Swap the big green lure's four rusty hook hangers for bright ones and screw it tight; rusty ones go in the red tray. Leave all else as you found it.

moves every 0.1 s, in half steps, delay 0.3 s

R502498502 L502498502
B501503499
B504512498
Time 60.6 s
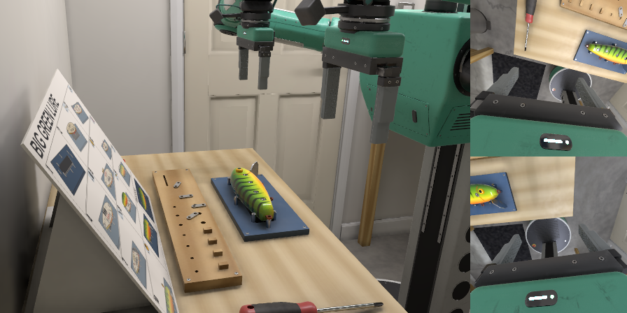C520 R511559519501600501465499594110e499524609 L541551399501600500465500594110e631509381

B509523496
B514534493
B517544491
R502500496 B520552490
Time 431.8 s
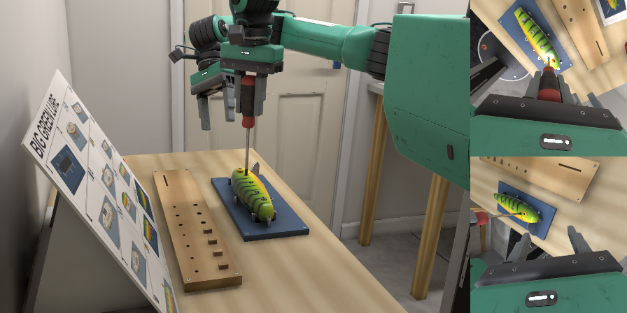C520 R492578495514586452432544559071e531531601 L508563463500600499419501559029e557475389

L504504498500620498500
L504504498502620500500e467556491
L504504498502620498500
L504504498500618498500e472552496
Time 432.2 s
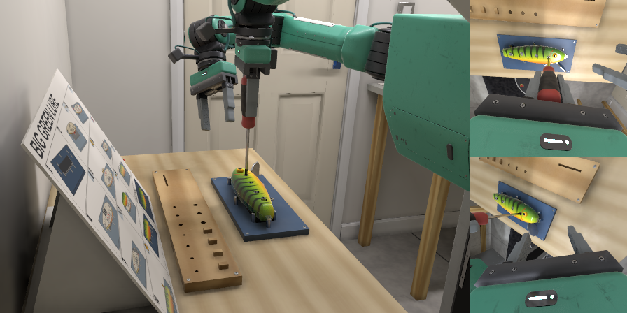C520 R492578495514586452432544559071e531531602 L508563463500600499484501599029e551484382

L504504498500620500500
L504504498500620500500e476548500
L504504498500620498500
L504504498500620498500e478544506
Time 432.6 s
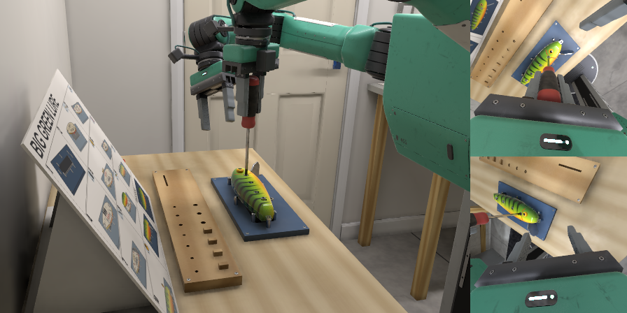C520 R492578495514586452432544559071e531531602 L508563463500600500567500574029e547494378

L504504498500620498500
L504504498500620498500e481542508
L504504498500620498500
L504504498500620500500e483538509
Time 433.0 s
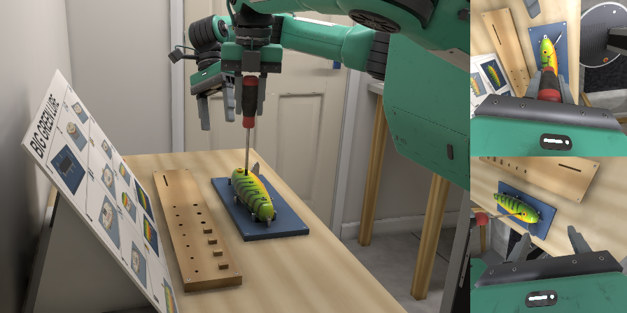C520 R492578495514586452432544559071e531531602 L508563463500600499599499483029e544502376

L504504498500620500500
L504504498500620498500e485536511
L502504498500620498500
L502502498500610498500e487530513
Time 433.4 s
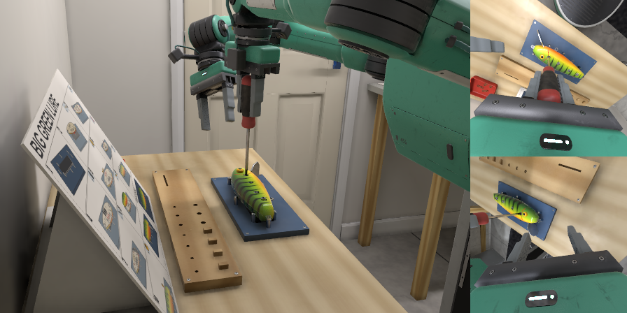C520 R492578495514586452432544559071e531531602 L508563463500600499549499413029e541508375

L504496498500570500500
L504488498500518500500
L504488498500456500500
L504494500500408500500e499482516
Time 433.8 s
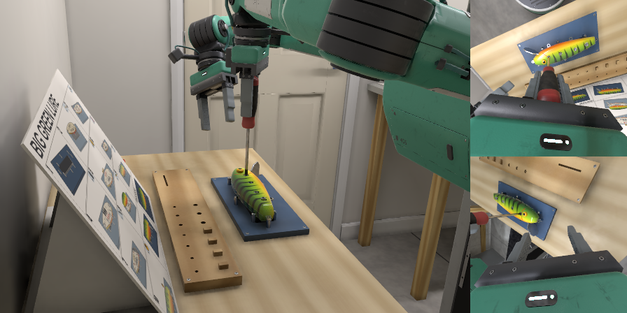C520 R492578495514586452432544559071e531531602 L508563463501600500465500406029e540514375

L504498498500386500500
L502498498500382500500e503474514
L504500498500382500500
L504498498498380500500
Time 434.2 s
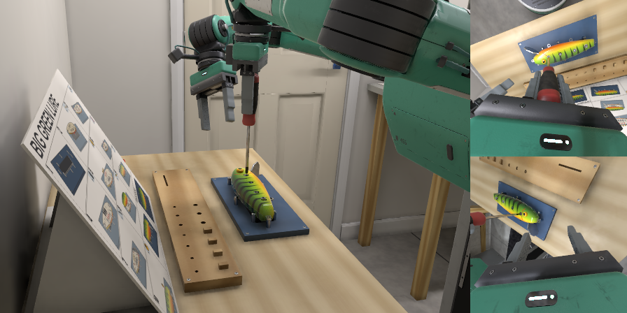C520 R492578495514586452432544559071e531531602 L508562463501600500478500402029e540512375

L504500498500380500500e503476518
L504500498500382502500
L504498498500382500500e505472518
L504498500500382500500
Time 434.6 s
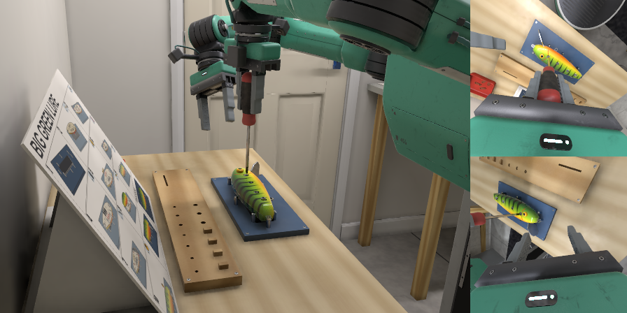C520 R492578495514586452432544559071e531531602 L508562463501600499570499429029e542506375

L504498500500382500500e506470524
L504500500500382500500
L504498498500382500500e508468525
L504500498500382500500
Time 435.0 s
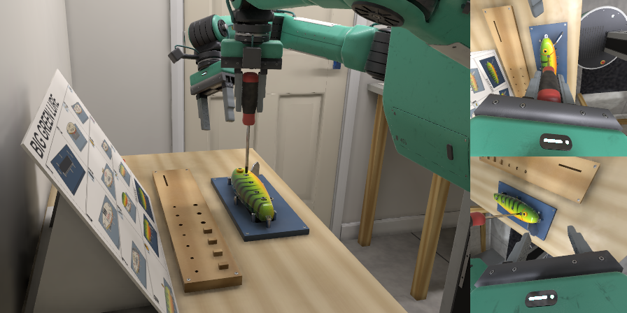C520 R492578495514586452432544559071e531531602 L508562463501600500599499510029e545498376

L504498500500382500500e508468529
L504500500500382500500
L502498500500380502500e511466535
L502500500500380502500
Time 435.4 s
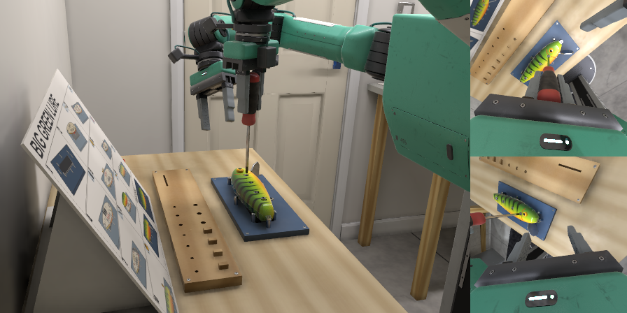C520 R492578495514586452432544559071e531531602 L508562463501600500555500584029e549490379

L504498500500382500500e515466541
L504498498500382500500
L502498498500382502500e516466547
L502500498500390502500
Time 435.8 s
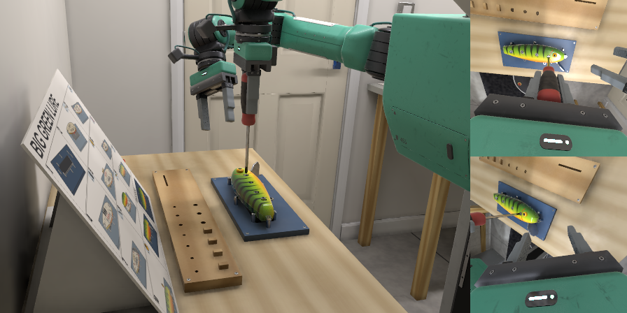C520 R492578495514586452432544559071e531531602 L508562463501600499480501598029e553481384

L502498498500432500500e505486536
L504498498500476500500
hold
hold
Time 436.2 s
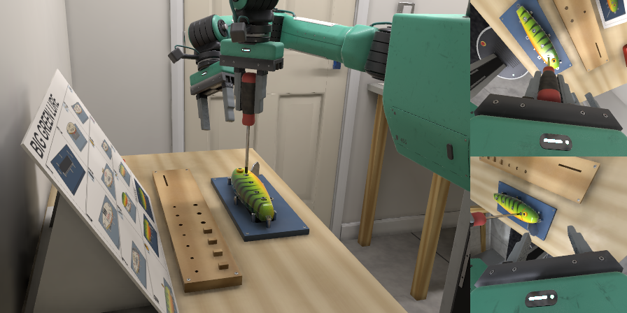C520 R492578495514586452432544559071e531531602 L508562463501600499411501546029e559471391

L504504498
L504510500
L504512500
L502510498502506500500
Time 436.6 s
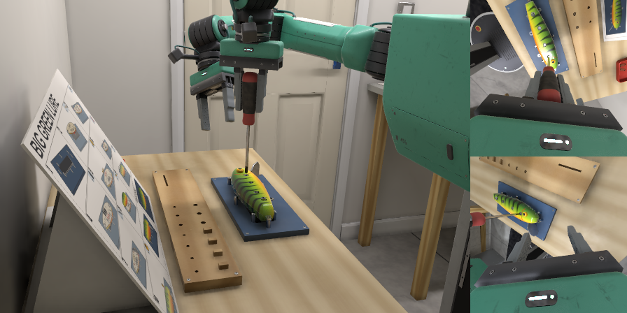C520 R492578495514586452432544559071e531531601 L508562463501600499404501528029e561470393

L504506498502546500500
L504506498500588500500e462546481
L504506498500608498500
L504506498502614498500e460558477
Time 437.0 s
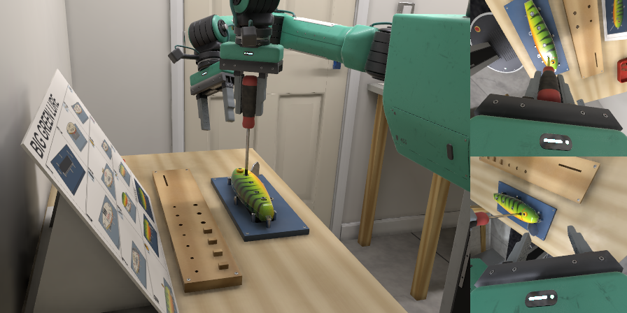C520 R492578495514586452432544559071e531531601 L508563463500600499404501528029e560471392

L504506496502614498500
L504506498502614500500e462556483
L504506498500614498500
L504506498500614498500e467554491
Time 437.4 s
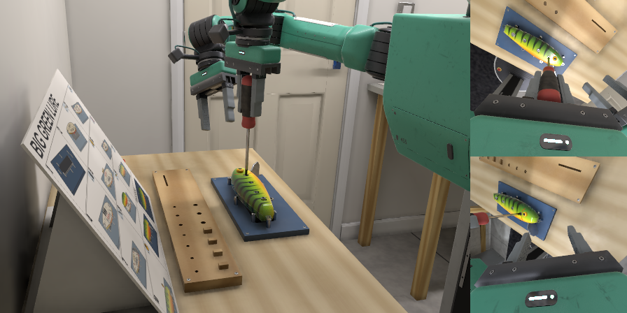C520 R492578495514586452432544559071e531531601 L508563463500600499448501586029e555478386

L504506498502614498500
L504506498502614498500e471552494
L504506498500614498500
L504506498500614500500e474550500
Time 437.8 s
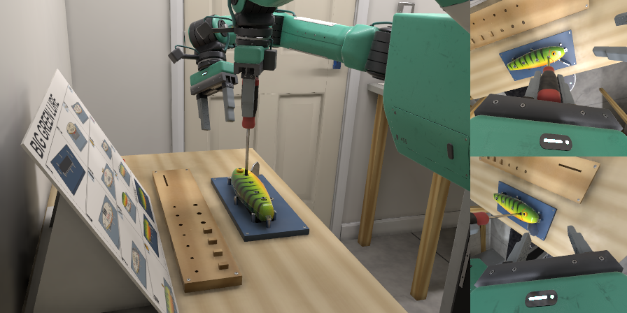C520 R492578495514586452432544559071e531531602 L508563463500600499530501595029e550487381

L504506498500614498500
L504506496500614498500e478546502
L504506496502612498500
L504506498500612498500e480544506
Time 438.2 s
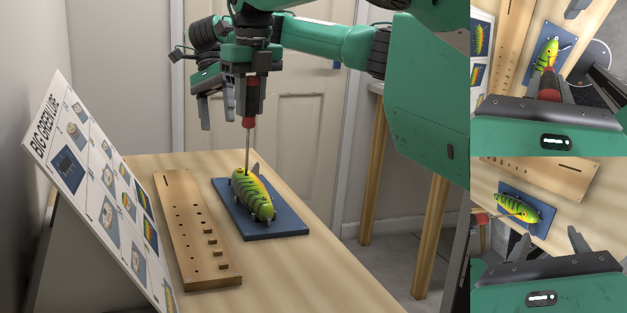C520 R492578495514586452432544559071e531531602 L508563463500600499591500541029e546496377

L504506498500614498500
L504506498500614498500e483536509
L504506498500614500500
L504506498500614500500
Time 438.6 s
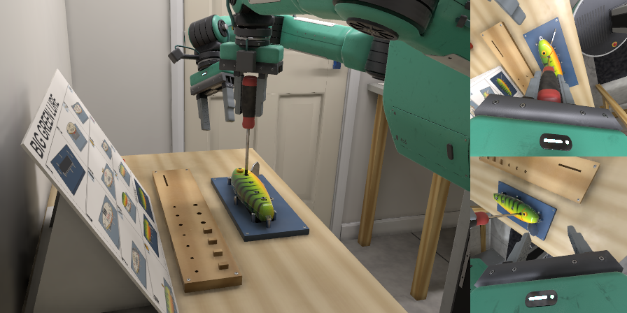C520 R492578495514586452432544559071e531531602 L508563463500600500591500459029e543503375

L504506498500616498500e483540511
L502506498500610498500
L504506498500570500500
hold
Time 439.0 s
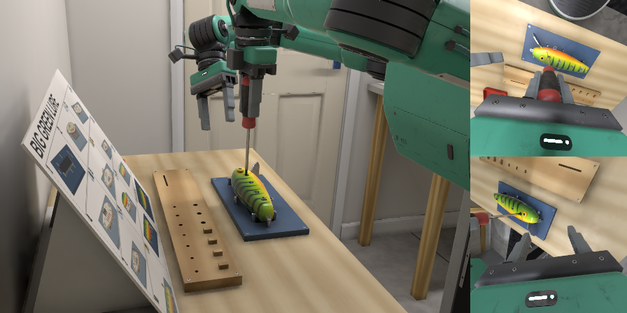C520 R492578495514586452432544559071e531531602 L508563463500600500531500405029e541510375

L504506498500508500500
hold
hold
L502504498500494500500
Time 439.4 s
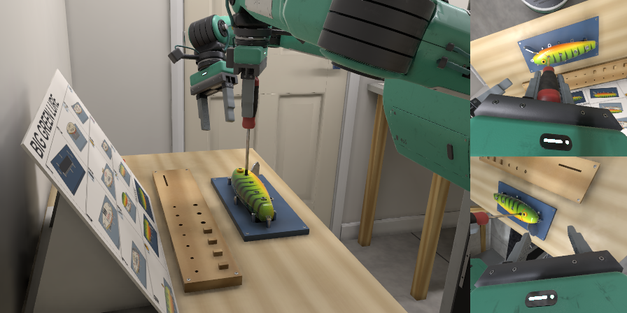C520 R492578495514586452432544559071e531531602 L508563463501600500482500402029e540514375

L502502498500486500500e495498514
L502500498500488500500
L504496498
L504492498
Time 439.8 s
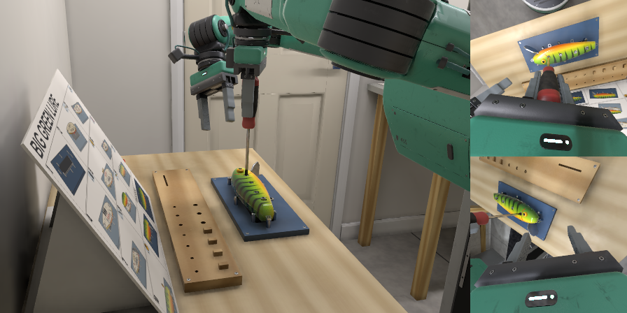C520 R492578495514586452432544559071e531531602 L508563463501600500485500401029e540514375

L504490498
L502492498
hold
hold
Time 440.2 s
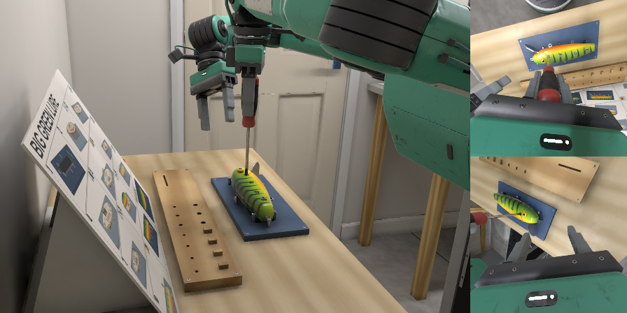C520 R492578495514586452432544559071e531531602 L508563463501600500488500401029e540512375

L504500500
L504498500500492500500
L506494496500452500500
L505490492500408500500e505478508
L507490485500388500500e508470505
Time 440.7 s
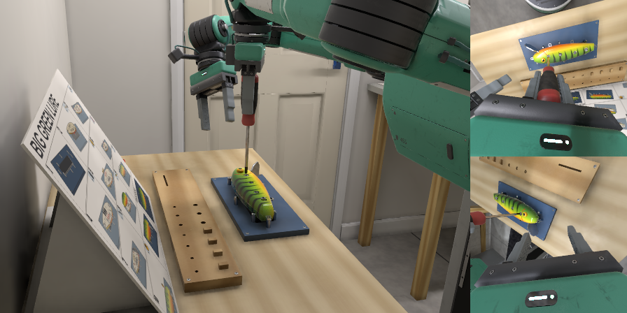C520 R492578495514586452432544559071e531531602 L508562463501600500488500401029e540512375

L508492481500386500500e510472501
L510494477500384500500e512474497
L510494473500384500500e512474497
L512494471500384500500e514474495
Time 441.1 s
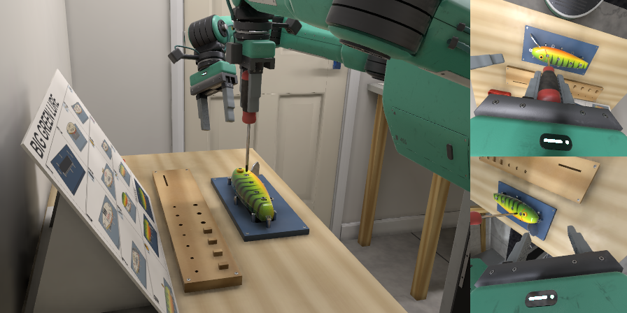C520 R492578495514586452432544559071e531531602 L508561462501600500534500406029e543507374

L511496469500384500500e515472493
L511496467500384500500e517472493
L513496465500384500500e519470492
L513498465500384500500e522470494
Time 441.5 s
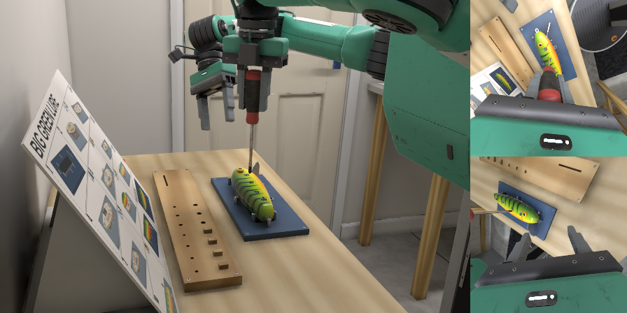C520 R492578495514586452432544559071e531531602 L510559457501600500597499476029e547500370

L513498465500384500500e522468496
L513498465500386500500e522468498
L513500465500384500500e522468500
L511502467500384500500e522468504
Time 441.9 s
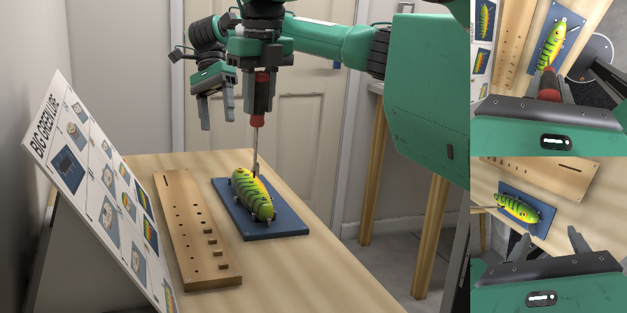C520 R492578495514586452432544559071e531531602 L512559449501600500581500559029e554492365

L509500469500384500500e521468508
L510502471500384500500e521466514
L510502473500384500500e520464518
L508502477500384500500e516464525
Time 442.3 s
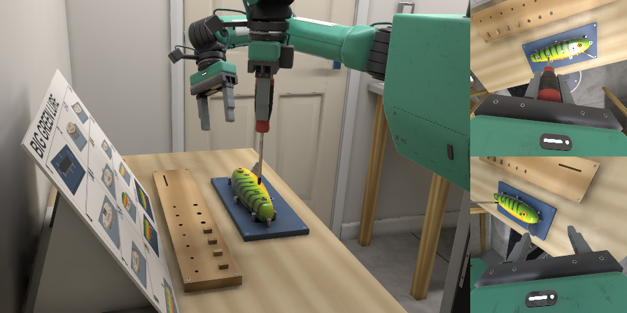C520 R492578495514586452432544559071e531531602 L514559442501600500507500600029e561483363

L506504481500384500500e515464533
L505506486500384502500e512464543
L503504492500392502500e508468548
L504502496500432500500
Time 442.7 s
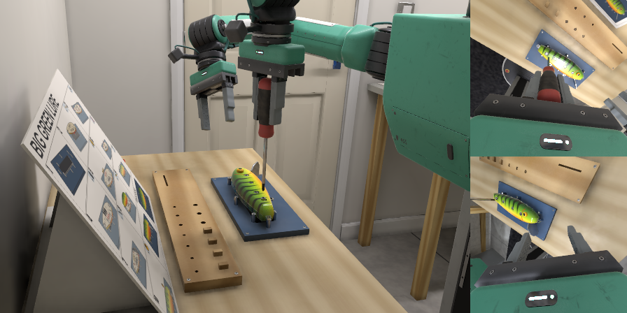C520 R492578495514586452432544559071e531531602 L515560437501600500428501569029e569474364

hold
hold
hold
L502502498
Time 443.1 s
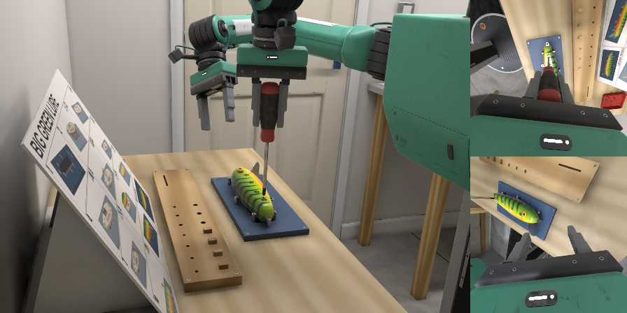C520 R492578495514586452432544559071e531531602 L516561435501600500400501504029e574466370

L502506498
L502510498
L502510498500506500500
L502506498500546502500
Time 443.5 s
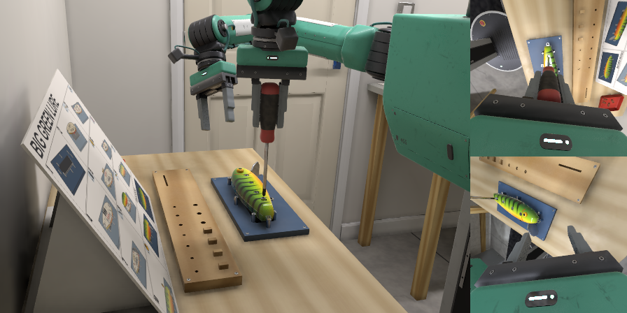C520 R492578495514586452432544559071e531531602 L515561435501600500400501503029e573466370

L504506498500588502500e466542477
L504504496500608500500
L504504498500614500500e464552473
L504504498500614500500
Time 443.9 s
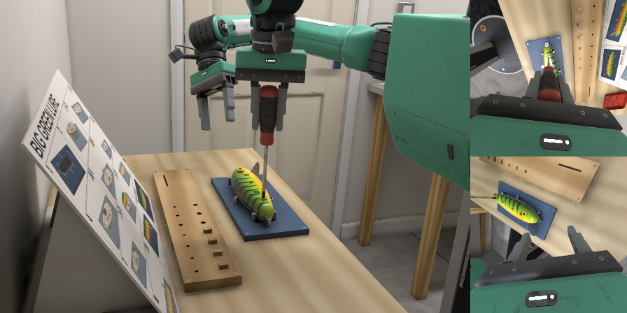C520 R492578495514586452432544559071e531531602 L515562435501600500402501517029e572469369

L504504498500612500500e466552481
L504504498502612500500
L504504498502614500500e469550485
L504504498500614500500
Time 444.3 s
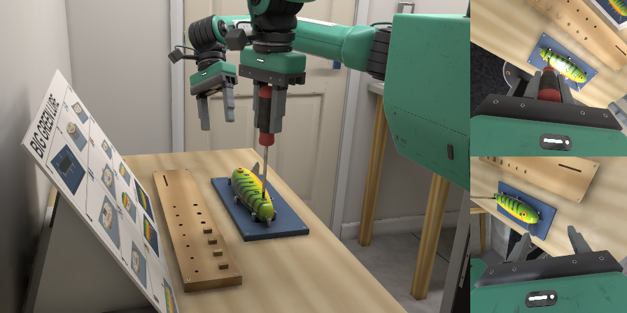C520 R492578495514586452432544559071e531531602 L515562435501600500446501584029e567478361

L504504498500614500500e469546492
L504504498500612500500
L504504496500614500500e472546496
L504504496500614500500
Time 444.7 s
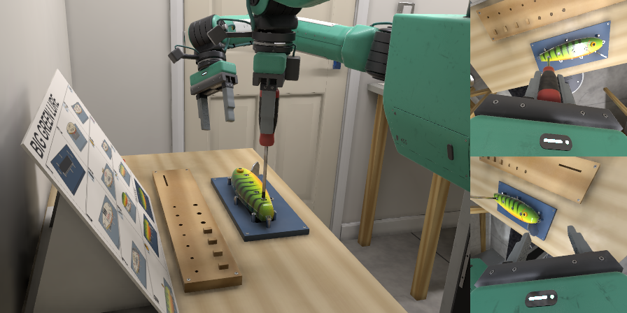C520 R492578495514586452432544559071e531531602 L515562435500600500527500596029e564487355

L502504496500612500500e474542502
L502504498500612500500
L502504498498614500500e474538506
L504504498498614500500
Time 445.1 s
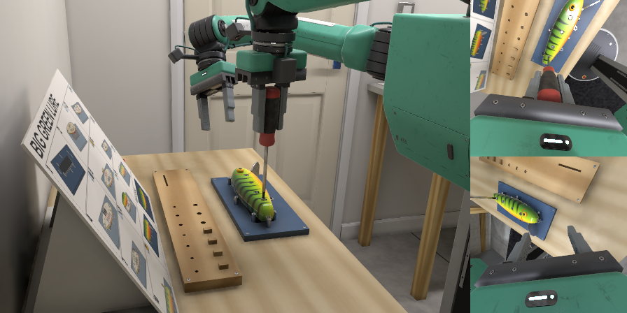C520 R492578495514586452432544559071e531531602 L515562435501600500590499544029e560495352

L504504498500612500500e477534508
L502504498500612500500
L502504498500614500500e479534508
L502504498500614500500
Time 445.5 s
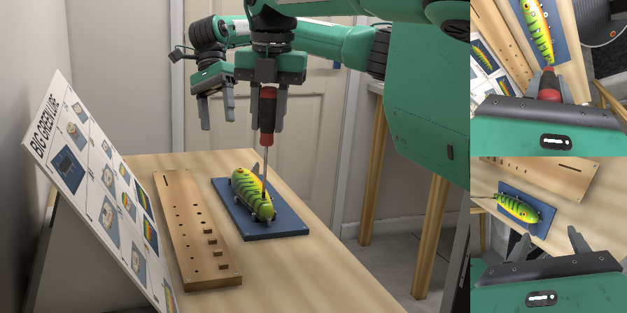C520 R492578495514586452432544559071e531531602 L515562435501600500593499462029e558503350

L504504498500612500500e481532510
L504504498500612500500
L504502498500606502500e483528509
L502496498500568500500
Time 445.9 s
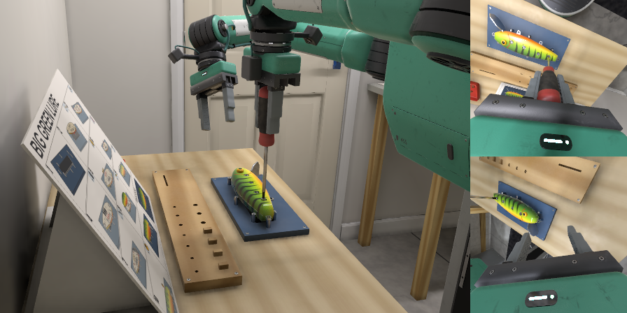C520 R492578495514586452432544559071e531531602 L515563435501600500533499406029e555509349

L502488498500516500500
L502488498498454500500
L504492498498406502500e497474516
L504498498500386502500e501470514
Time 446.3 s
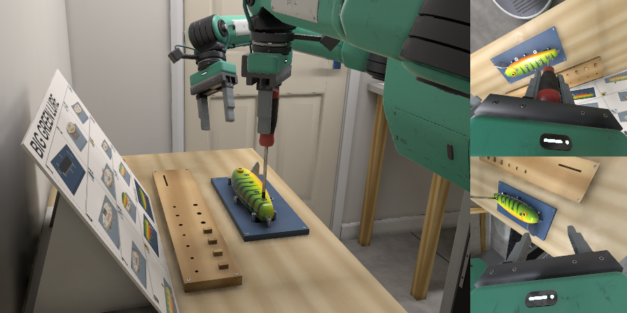C520 R492578495514586452432544559071e531531602 L515563435501600500467500405029e554513349

L504498498500384500500
L504500498500382500500e499476514
L504500498500382500500
L506500498500382500500e501470516
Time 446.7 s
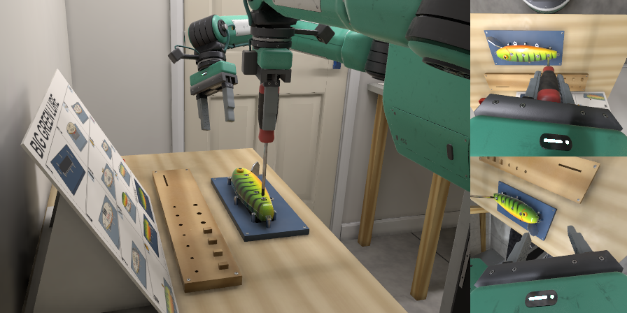C520 R492578495514586452432544559071e531531602 L515561434501600500521499402029e556508349

L506500498500382500500
L504498500500382500500e502468520
L504498500500380500500
L504498500500382500500e502468522
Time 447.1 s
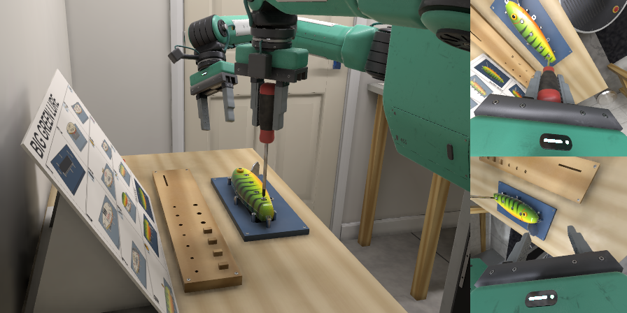C520 R492578495514586452432544559071e531531602 L515561434501600500583499445029e558502350

L504500500500382500500
L504500500500382500500e504466526
L504500500500380500500
L504498500500380500500e505462532
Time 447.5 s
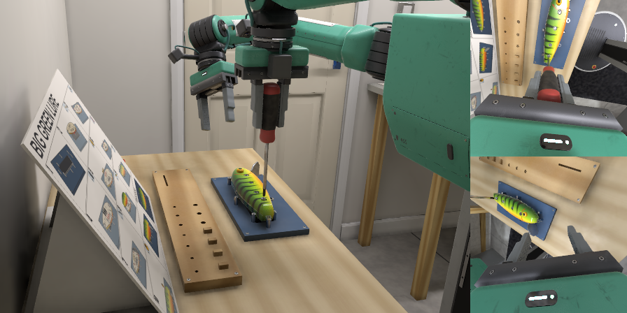C520 R492578495514586452432544559071e531531602 L515561434501600500591499541029e561494352

L504498500500382502500
L502498500500382502500e505460536
L502500498500382500500
L502500498500382500500e506460544
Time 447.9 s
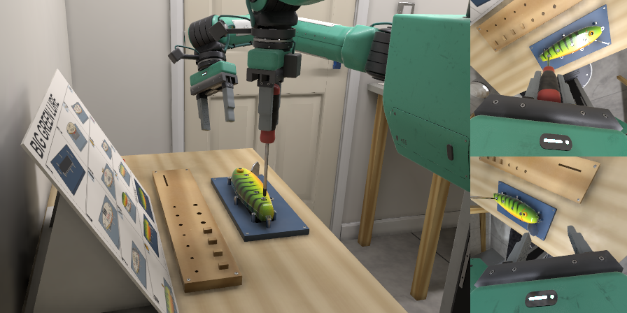C520 R492578495514586452432544559071e531531602 L516561435502600500526500597029e564485356

L502500500500382500500
L502498500500380502500e510460553
L502498498500390502500
L502498498500432500500
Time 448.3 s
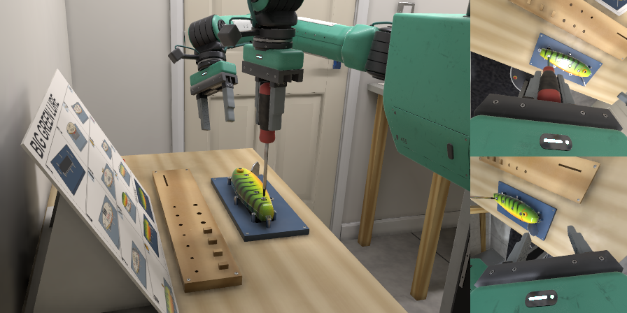C520 R492578495514586452432544559071e531531602 L515561435501600500441501581029e568476362

L502498498500476500500
hold
hold
L504504500
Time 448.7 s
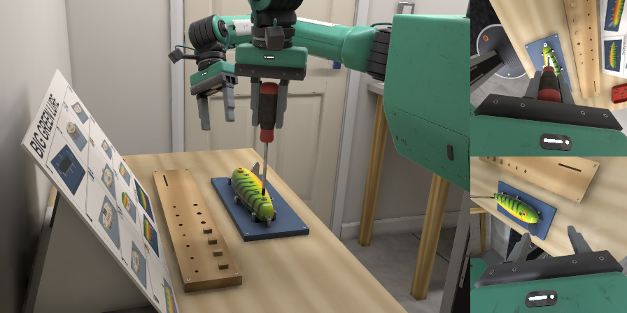C520 R492578495514586452432544559071e531531602 L515561435501600500402501520029e573468369

L506508500e476516502
L504510498e474522496
L502510498502508500500e471528494
L504506498502548500500
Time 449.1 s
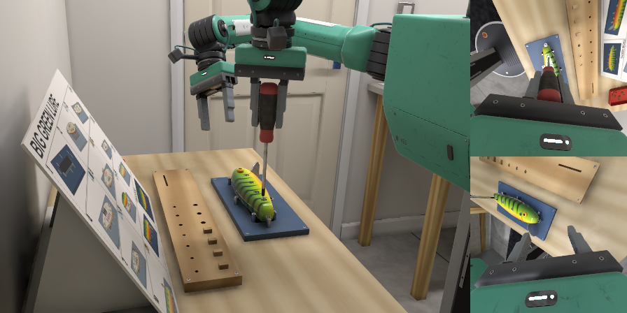C520 R492578495514586452432544559071e531531602 L515561435501600500402501518029e573468369

L504504498500592502500
L504504498500614500500e464556473
L504504498502620500500
L504504498502620500500e466552481
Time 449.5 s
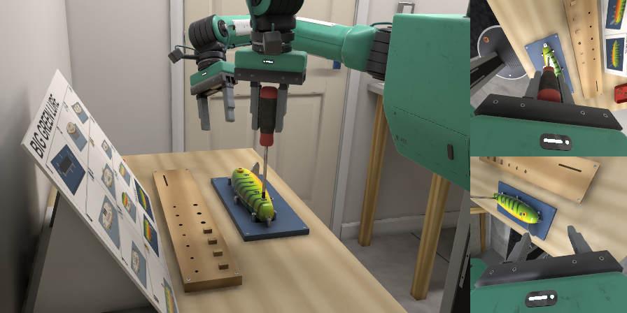C520 R492578495514586452432544559071e531531602 L515562435501600500406501533029e570472365

L504504498500620500500
L504504498500620500500e467550489
L504504498500620500500
L504504498500620500500e471548492
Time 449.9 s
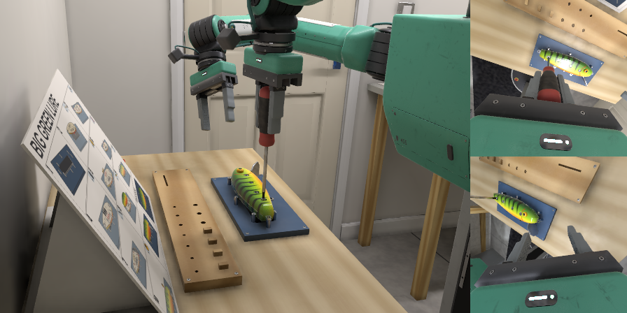C520 R492578495514586452432544559071e531531602 L515563435501600500464500593029e566482358

L504504498500620500500
L504504498500620498500e472546498
L504504498500620498500
L504504498500620500500e476542500
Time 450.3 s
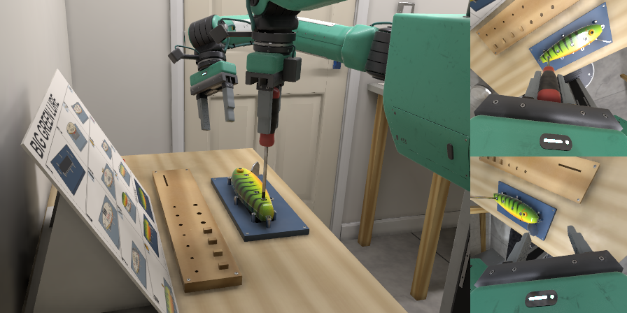C520 R492578495514586452432544559071e531531602 L515563435500600500550500587029e562491353

L504504496500620500500
L504504498500620500500e476538506
L504504498500620500500
L502504498500620500500e479534508
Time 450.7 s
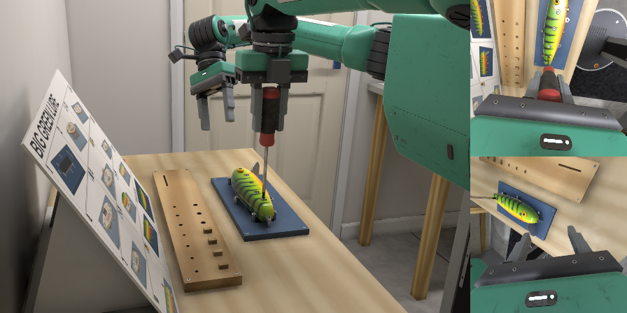C520 R492578495514586452432544559071e531531602 L515563435501600500599499515029e559500351

L502504498500620500500
L504504498498620500500e483520511
L504504498498620500500e483516513
L504504498498620500500
